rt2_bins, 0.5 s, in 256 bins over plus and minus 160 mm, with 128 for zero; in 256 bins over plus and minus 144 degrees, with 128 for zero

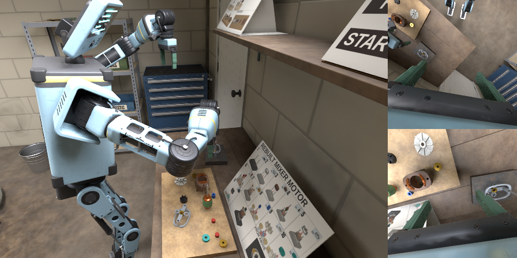R 449 -312 978, 1 0 -100, 47 88 0, 100. L 432 11 1317, 0 0 -100, 0 100 0, 110. Base. Camera -54 -992 1547, 46 74 -48, 84 -54 -2

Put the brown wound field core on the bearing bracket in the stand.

0 68 75 92 128 128 130 24 128 128 128 128 128 128 0 128 128 128
